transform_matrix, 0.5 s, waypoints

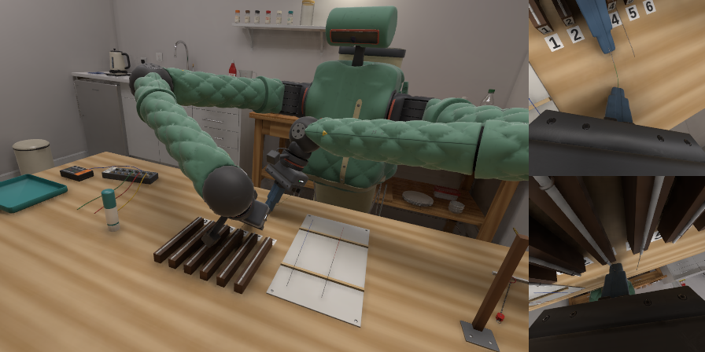R 648 -44 19, -68 -21 -70, 16 -98 14, 0. L 564 -37 22, 29 -27 -92, -47 -87 11, 0. Camera 1138 262 382, -80 -45 -39, -51 86 7
right matrix: 0.712 0.156 -0.685 0.648 0.013 -0.978 -0.209 -0.044 -0.702 0.140 -0.698 0.019; gripper: 0.000
left matrix: 0.832 -0.475 0.287 0.564 -0.406 -0.874 -0.268 -0.037 0.378 0.106 -0.920 0.022; gripper: 0.000

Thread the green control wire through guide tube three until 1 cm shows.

right matrix: 0.717 0.155 -0.680 0.648 0.014 -0.978 -0.208 -0.045 -0.697 0.140 -0.703 0.019; gripper: 0.015
left matrix: 0.831 -0.483 0.276 0.564 -0.414 -0.869 -0.272 -0.034 0.371 0.111 -0.922 0.022
